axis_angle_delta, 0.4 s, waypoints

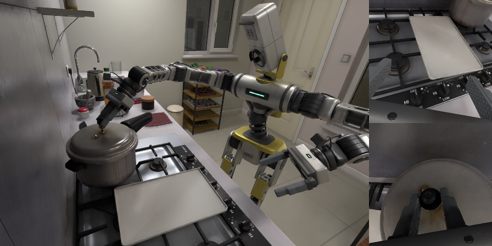R 744 -243 259, 74 -1 -68, -1 -100 0, 29. L 486 274 217, 62 -60 -50, -70 -72 0, 110. Base. Camera 967 406 582, -62 -64 -45, -73 68 6

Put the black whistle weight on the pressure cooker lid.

right position: 0.2 -0.5 -0.5; rotation: -0.01 0.98 -0.20 0.8; gripper: 2.5
left position: 0.1 0.0 0.0; gripper: 11.0
base: 0.0 0.0 0.0
